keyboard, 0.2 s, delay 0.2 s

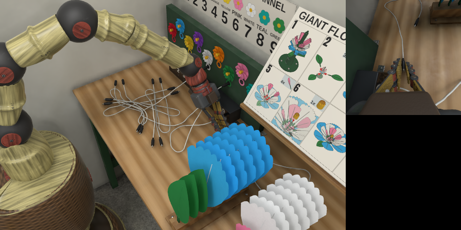R 153 893 811, 42 84 -34, -75 11 -65, 12. Camera 919, -3 71 71, 100 4 0

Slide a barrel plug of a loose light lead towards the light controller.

> z14
